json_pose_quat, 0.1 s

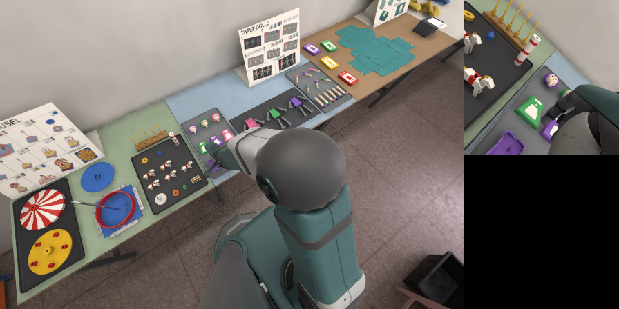R 88 512 889, 0 -1 -100, 9 100 -1, 51, tips 15 2 124, 15 92 125, 6 43 74. Base. Head 53 66. Camera -24 221 1601, 24 33 -91, 80 -60 0
{"arm": {"position": [0.088, 0.512, 0.889], "rotation": [0.002, -0.044, -0.999, 0.003], "gripper": 0.051, "thumb": [0.015, 0.002, 0.124], "index": [0.015, 0.092, 0.125], "middle": [0.006, 0.043, 0.074]}, "base": [0.000, 0.000, 0.000], "head": [0.930, 1.151]}

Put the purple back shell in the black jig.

{"arm": {"position": [0.086, 0.511, 0.875], "gripper": 0.052, "thumb": [0.015, 0.001, 0.124], "index": [0.015, 0.093, 0.125]}, "head": [0.929, 1.150]}
